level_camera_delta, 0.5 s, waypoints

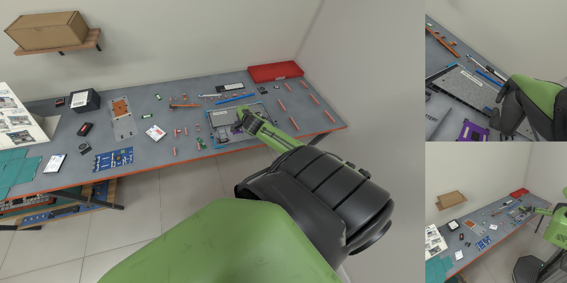R 140 606 503, 2 95 30, -11 -30 95, 4, tips 17 33 107, 18 61 108, 7 43 74, -10 41 66. Base. Camera 644, 0 86 52, 100 0 0

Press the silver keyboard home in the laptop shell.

R500491500500500500499t500500500i499500499m500500500r500500500 B500500500
